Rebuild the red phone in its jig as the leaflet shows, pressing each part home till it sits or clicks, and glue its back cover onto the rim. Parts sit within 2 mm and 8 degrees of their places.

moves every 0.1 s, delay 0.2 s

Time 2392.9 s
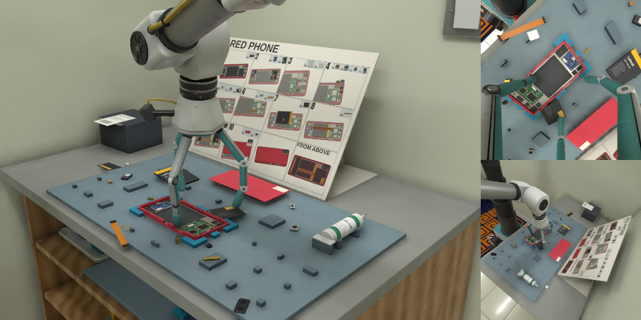C520 R484595448495599513545491589116t500435699i555531700m444533700e515483361

hold
Rm504500501
hold
Rm504499501
Rt500502500
Rm503498501
R498507498
R498501497501502500500t500502501m503497501
R499496496502505499500
R499495496t500502501
Rm501497501
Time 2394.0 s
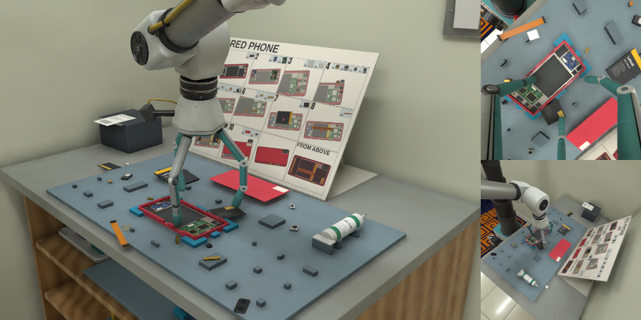C520 R484595448495599513546491589115t500435699i555531700m445534699e515483361

R498498499501501500500t500499500m498499500
Rm497501499
Rt500499499
hold
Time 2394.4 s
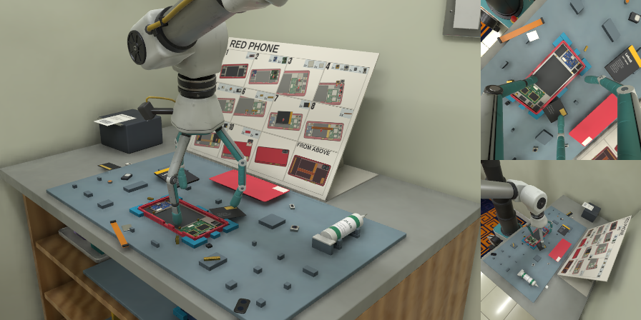C520 R484594448497599515549489586112t500437700i555531700m447530701e515483359

R499503500
R499508500499500501500
R498510501499498502500
R496509502499495502500
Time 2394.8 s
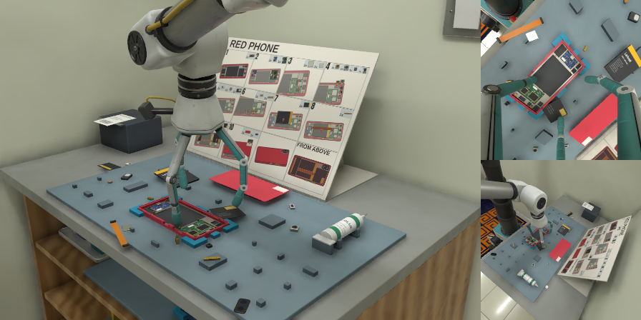C520 R484594448497599515549489586115t500436699i555531700m445532699e515483359

R496507501499494502500
R496506501
Rt500500501m503502501
hold
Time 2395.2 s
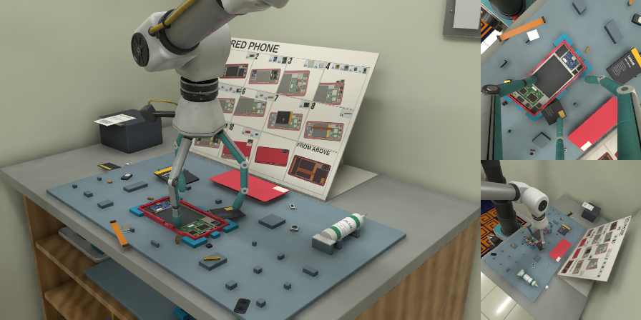C520 R484596448494599513546491588116t500436699i555531700m442530699e515483360

R497506499501499501500m504503502
Rm505502502
hold
Rm505502501
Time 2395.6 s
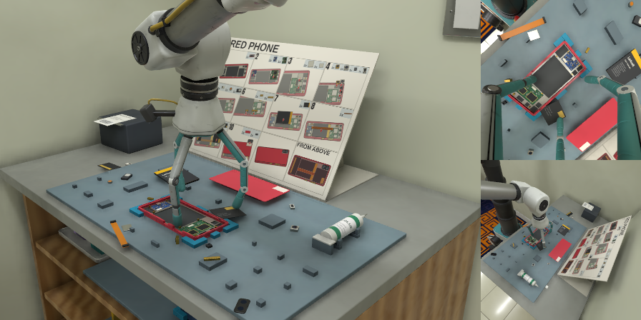C520 R484595448495599513545491589117t500435700i555531700m442532699e515483361

hold
Rm505501501
Rt500501500m505501501
Rm505500501
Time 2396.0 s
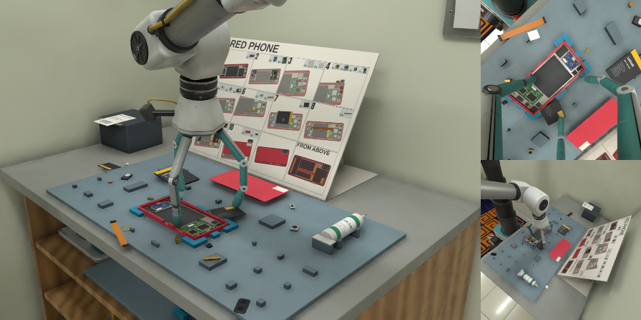C520 R484595448495599513545491589116t500435700i555531700m444533699e515483361

Rt500502500
hold
Rt500502501m505499501
hold
Rm504498502
hold
R498505498501501501500m504497502
R499499497502504500500t500503500m504497501
R499496496502505499500
R499496497502504499500m503496500
Rt500499500
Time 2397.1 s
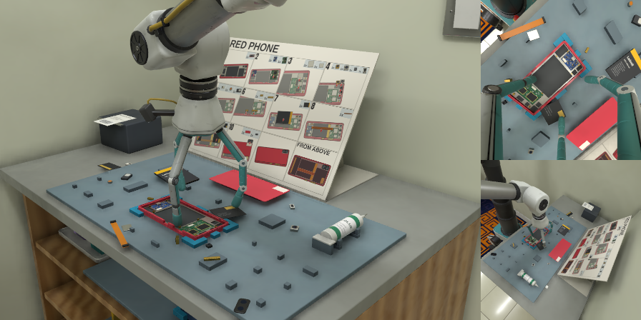C520 R484595448495599513546490588115t500436700i555531700m446534700e515483361

Rm498500499
Rm496501499
Rt500499500m496502499
R498501499
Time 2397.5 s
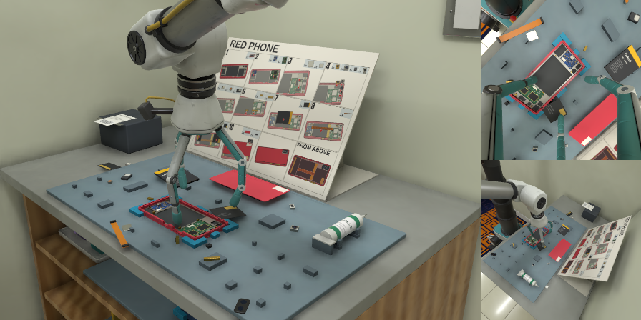C520 R484594448497599515549489586112t500437700i555531700m448530700e515483359

R499505499499500501500
R499510500499500502500
R498510501499497502500
R496508502499495502500
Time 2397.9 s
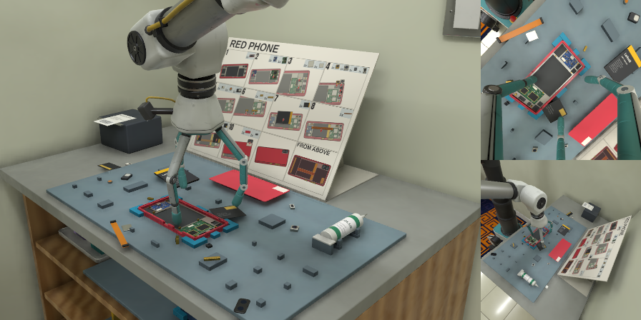C520 R484594448496599515549489586115t500436700i555531700m444532699e515483359

R495507501499495501500
R496506501500496501500m502501501
R497506500
Rm504502502
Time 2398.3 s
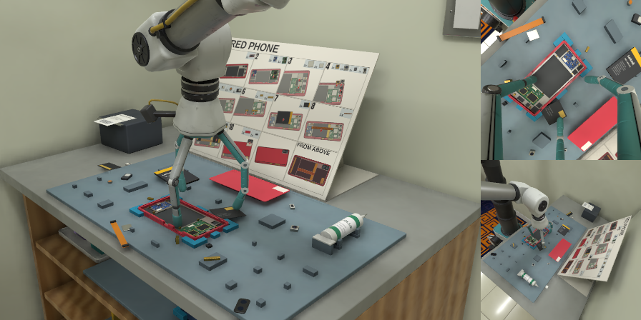C520 R484596448494599513546491588116t500436699i555531700m442531698e515483360

Rm505502502
Rm506502502
hold
Rm506502501
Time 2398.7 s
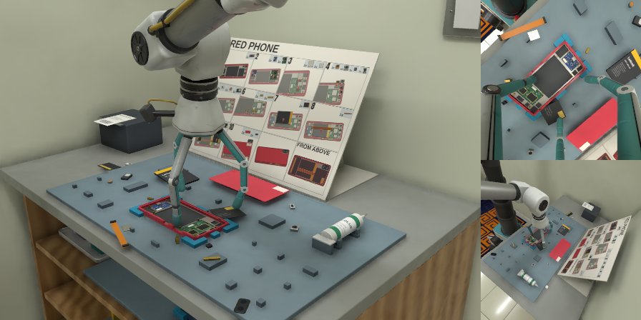C520 R484596448495599513545491589117t500435699i555531700m442531699e515483361

Rm506501501
Rt500501500m506501501
hold
hold
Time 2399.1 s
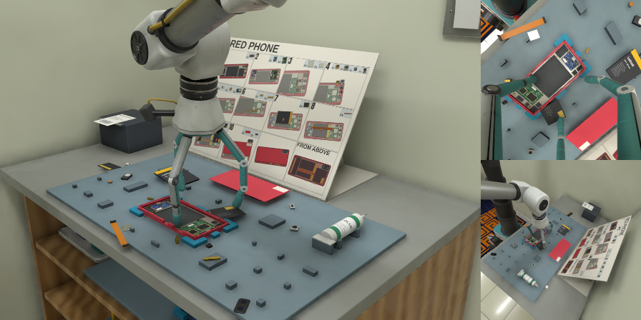C520 R484595448495599513545491589116t500435699i555531700m443533699e515483361

Rt500502501m506500502
hold
Rm505499501
Rm505498501
Rt500503501
R497507498501500501500m505497501
R498502497501503500500
R499497496502505499500m504497501
R499496497502505500500t500503500m503495501
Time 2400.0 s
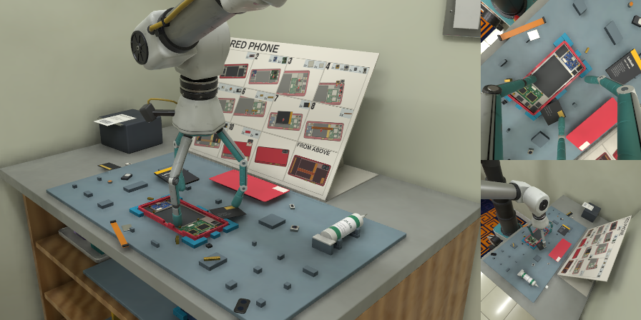C520 R484595448495599513545491589116t500435700i555531700m445534699e515483361

R499496498502503500500
Rt500499499m498499500
Rt500498499m497502499
Rt500498500m497502499
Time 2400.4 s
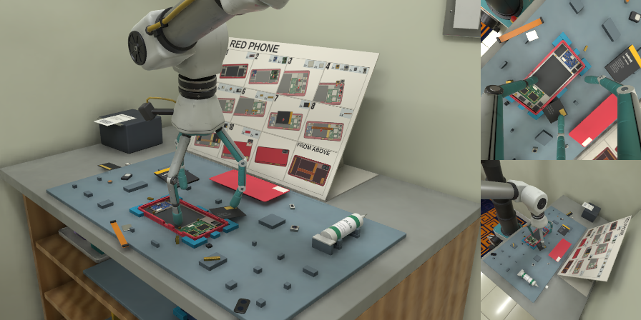C520 R484594448496599515549489586110t500438700i555531700m448530700e515484359

hold
R498503499
R499508499499500501500m499500500e500499507
R498511500499498502500
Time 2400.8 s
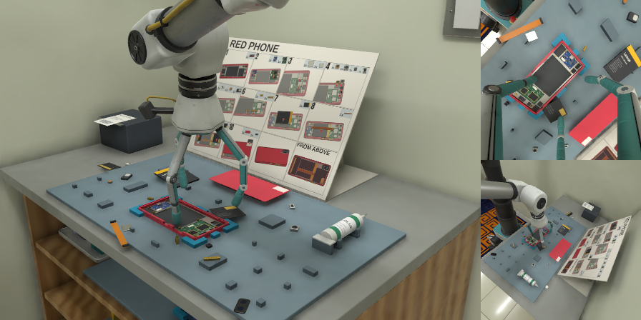C520 R484594448496599515549489586114t500436700i555531700m445532700e515483358

R497509502499495502500
R496508502499494501500
hold
R497507501500497501500m503503501
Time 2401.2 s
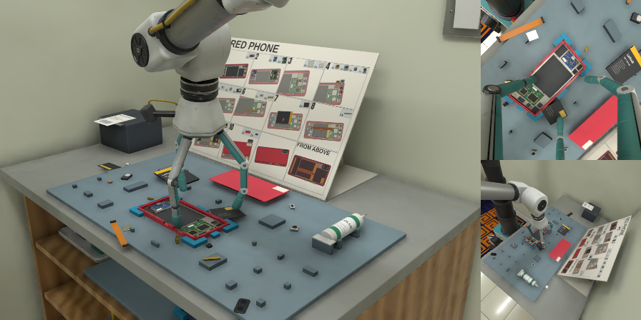C520 R484596448495599514547490588116t500436700i555531700m443530699e515483360

Rt500501500m504504501
R498507499
Rt500502500m505504501
hold
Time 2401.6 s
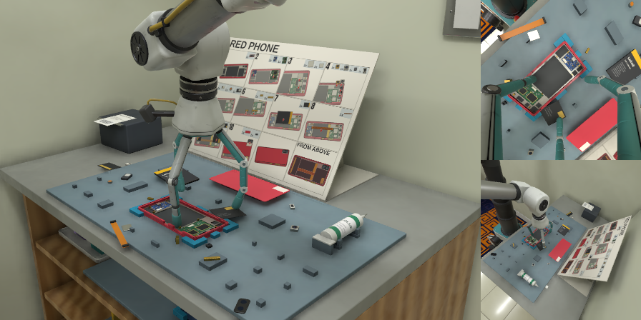C520 R484596448495599513545491589117t500435699i555531700m442531699e515483361

R498507499m505503502
hold
Rt500502501m505502502
hold
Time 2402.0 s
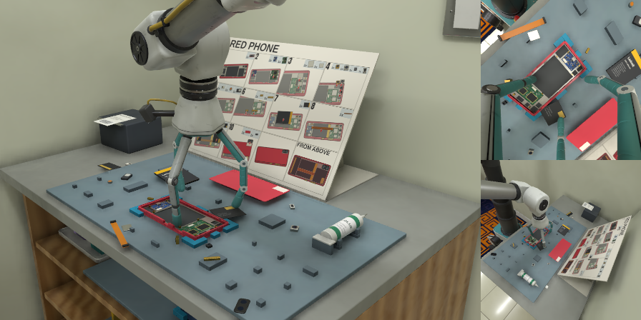C520 R484595448495599513545491589116t500435699i555531700m444533699e515483361

Rt500503501m504501501
Rm504500501
hold
Rm504499502
Rt500504501
Rm504498501
hold
R498505498501501501500m504497501
R499499497502504500500t500504500m503497501
R499496496502505499500
R499496497m502496501
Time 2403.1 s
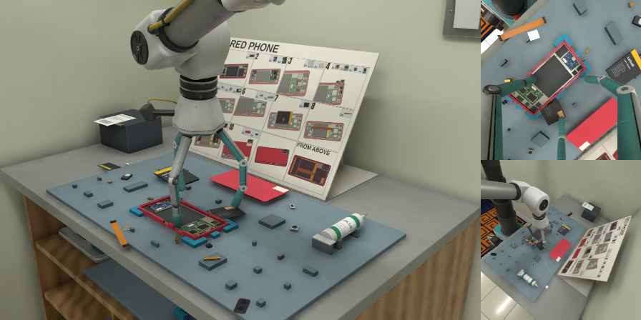C520 R484595448495599513545491589116t500436700i555531700m445534700e515483361

R498497498502502500500t500499500m500497500
R498499500501501500500t500497500m498500499
Rm497501499
Rm497502499
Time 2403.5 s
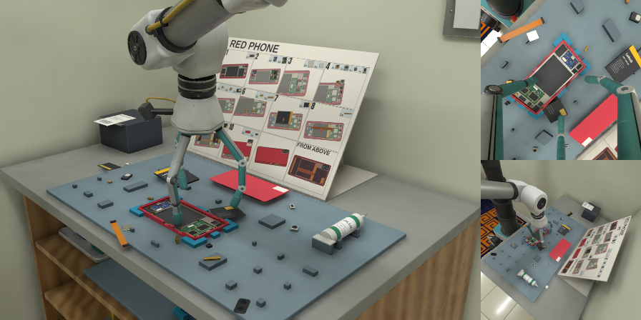C520 R484594448497599514549489587111t500439700i555531700m448530701e515483359

hold
R499505500500500501500
R499509500499499502500
R498510501499497502500
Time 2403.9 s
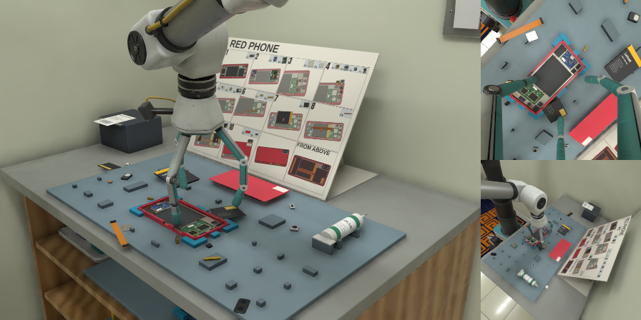C520 R484594448496599515549489586115t500436700i555531700m444532699e515483359

R496508502499494501500
R496507501499494501500
Rm502501501
hold
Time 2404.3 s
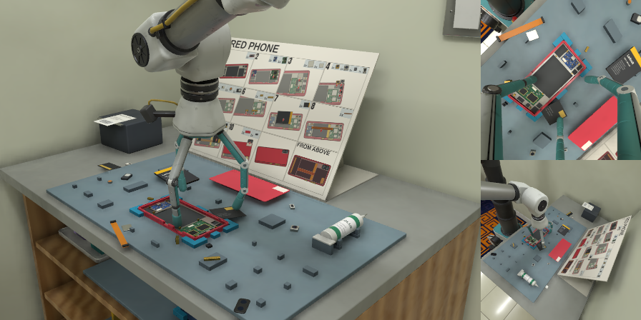C520 R484596448495599514546490588116t500435699i555531700m443531698e515483360

Rm505502502
hold
Rm506503502
R497507499
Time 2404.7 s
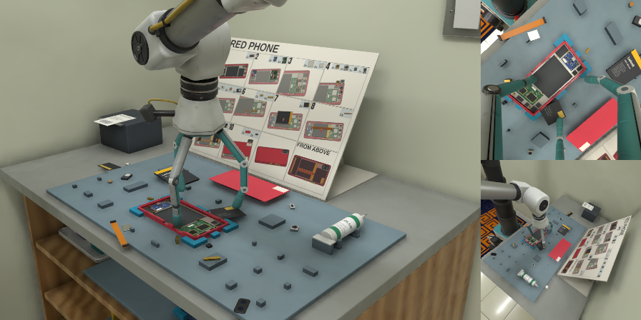C520 R484596448495599513545491589116t500436699i555531700m442531699e515483361

Rm506503501
Rm507503501
Rt500501500m507504501
Rm508504501
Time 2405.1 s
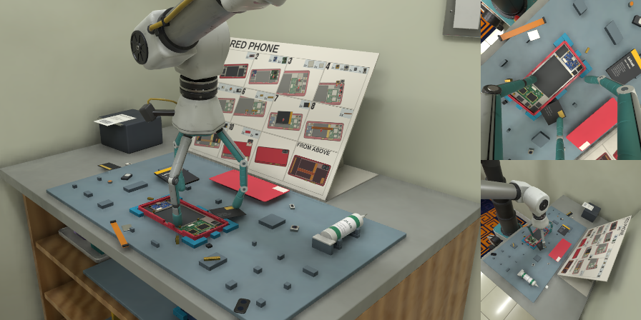C520 R484595448495599512545491589116t500436699i555531700m442531699e515483361

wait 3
Rm506500502
hold
Rt500501501m505499502
R498507498501500501500m504498501
R498502497502503500500
R499497496502505499500m503497501
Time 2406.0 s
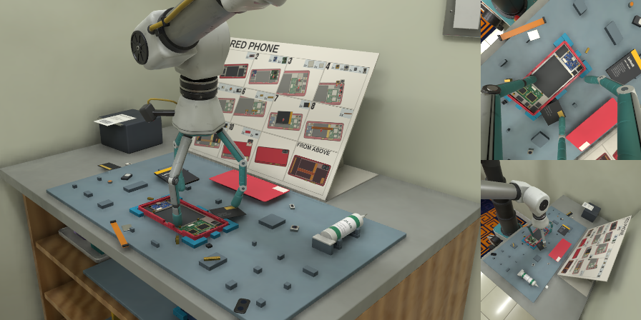C520 R484595449495599512545491589116t500435699i555531700m446535700e515483361

R499496496502505500500t500502501
Rt500501500m500496500
R498498499t500500499m498499499
Rt500499499m496500499
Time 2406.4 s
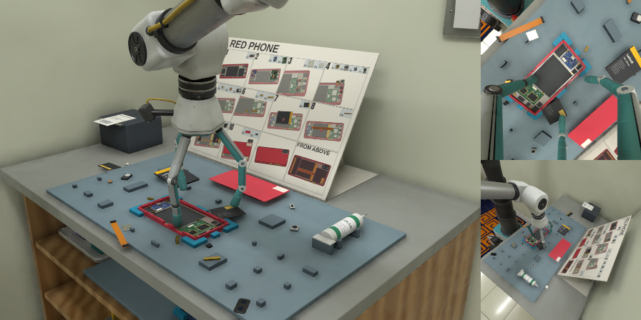C520 R484595448496599514548489587112t500437700i555531700m449532701e515483359

hold
Rm498501500
R499503499
R499507500499500501500
R498510500499498501500
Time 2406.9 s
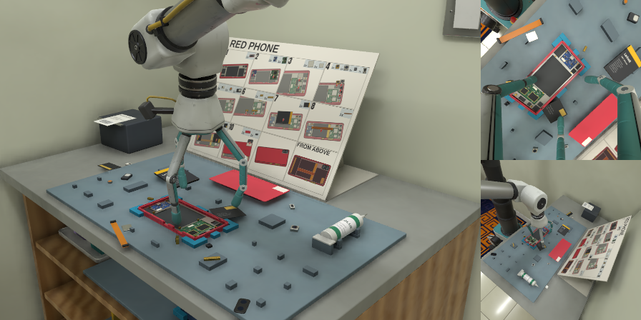C520 R484594448496599515549489586114t500436699i555531700m445532700e515483359

R496509501499495501500
R495507501499494501500
R496507501m501501500
Rm503502500
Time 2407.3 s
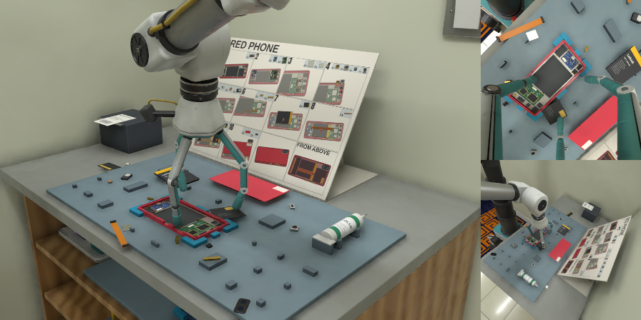C520 R484596448495599514547490588115t500436699i555531700m443531699e515484360

hold
Rm505502501
R498506499t500500501
Rm505502502
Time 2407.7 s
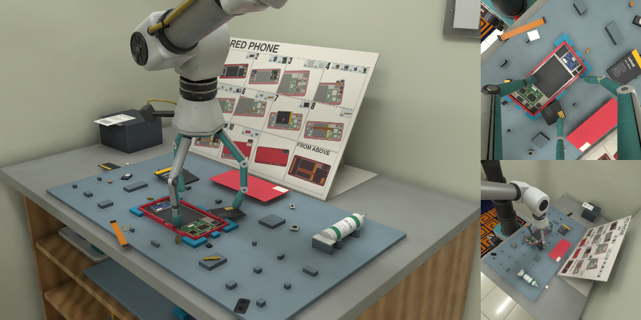C520 R484596448495599513545491589116t500436699i555531700m442531698e515484361

hold
Rm505501502
hold
Rt500501500m505501501
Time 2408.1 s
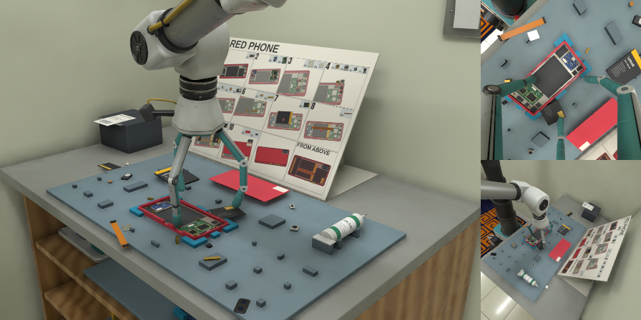C520 R484595448495599512545491589116t500435700i555531700m443533699e515483361

Rm505500501
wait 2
Rt500502501
Rm505499502
hold
Rm504498502
R498505498501501501500
R499499497502504500500t500503500e501498495
R500496496503505499500m504497501
Rm503496500
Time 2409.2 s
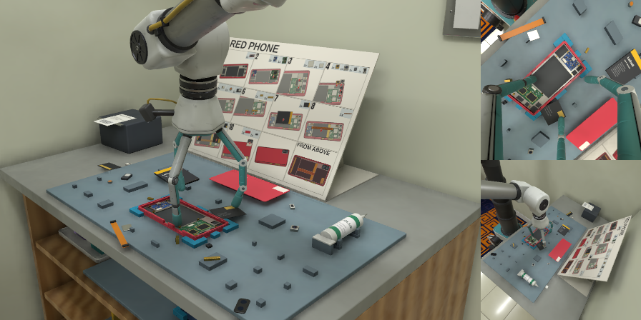C520 R484595449495599512545491589116t500435700i555531700m445533700e515483361

Rt500499500
Rm497500499
R498500500t500498500m496501499
hold
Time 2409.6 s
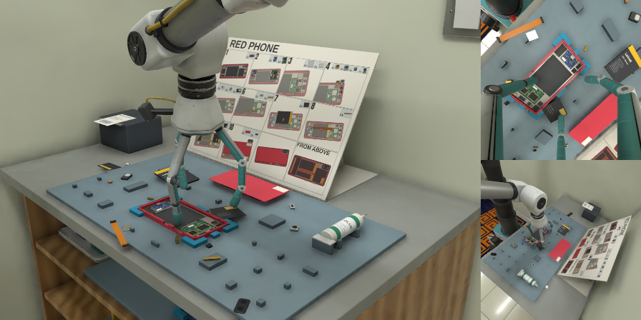C520 R484594448497599515549488586111t500438700i555531700m449530701e515483359

hold
R499505500499500501500m499501500
R499509500499500502500
R497510501498497502500
R496508502499494502500
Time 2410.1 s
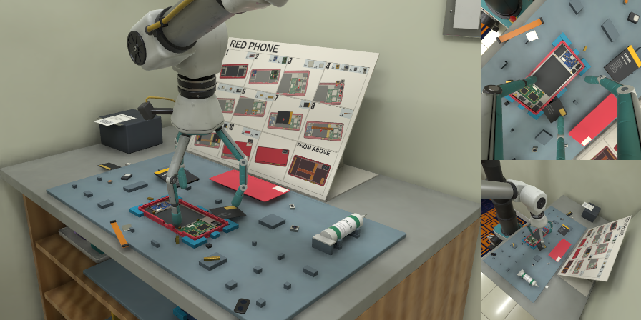C520 R484594448496599515549489586115t500436700i555531700m445532700e515483359

hold
hold
Rm504502501
Rt500501500m504502501
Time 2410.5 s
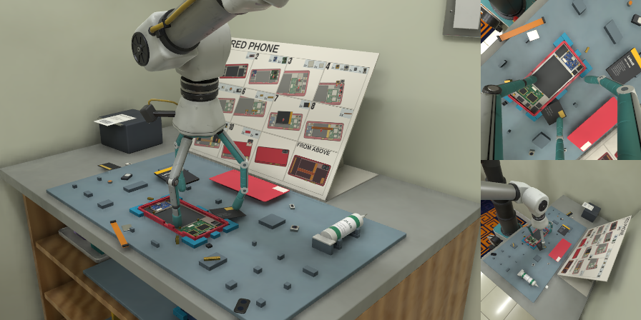C520 R484596448494599513546491588117t500435700i555531700m441530699e515483361

Rm505502501
Rm505502501
Rm505502501
Rt500502500m505502501
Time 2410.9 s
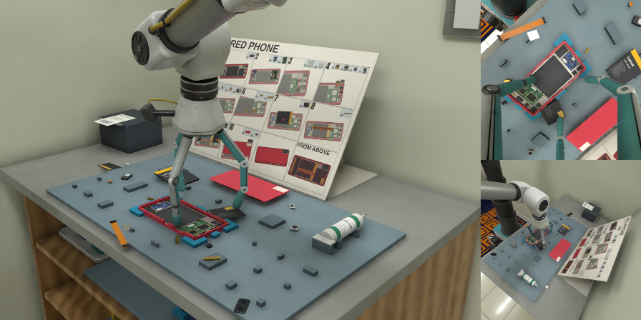C520 R484596449495599513545491589117t500435699i555531700m442532699e515483361

Rm505501501
hold
Rt500502501m505500502
hold
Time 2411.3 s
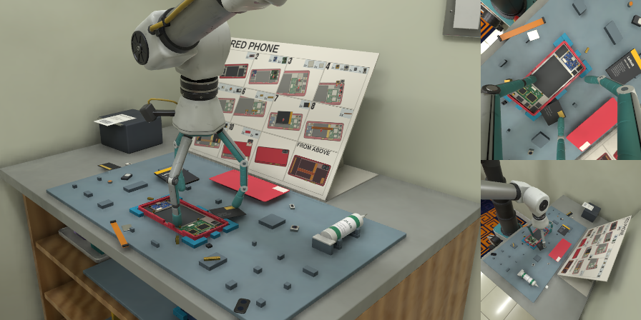C520 R484595449495599513545491589116t500435699i555531700m444533699e515483361

Rt500503501
hold
Rm505499501
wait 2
R497507498t500503501m505498501
R498502497501502500500
R499497496502505499500t500504501
R499496497
Rt500501500m502497501
R498498499501501500500t500498499m498499500
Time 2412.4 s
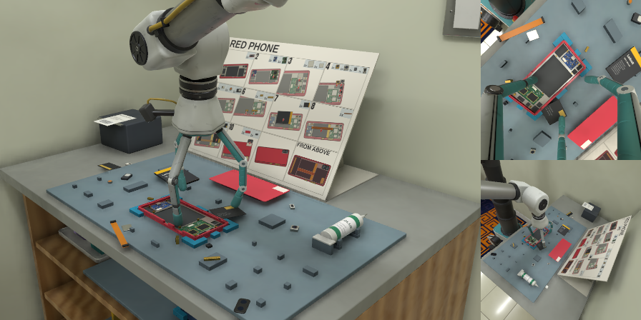C520 R484595448496599513548490587112t500438700i555531700m448533700e515483360

R498499500t500497499m496501499
hold
hold
R499505499m499500500
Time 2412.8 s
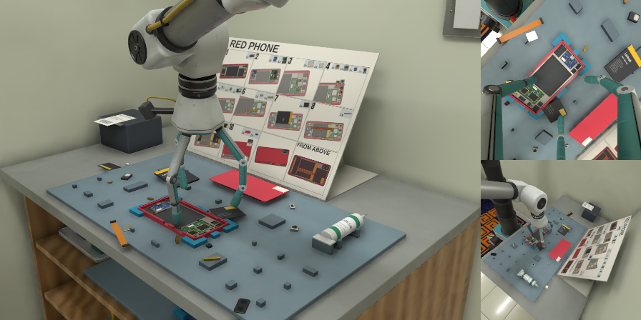C520 R484594448496599515549489586114t500437700i555531700m446532700e515483359

R499510500499499501500
R497511500499497502500
R496508502499494502500
R495507501
hold
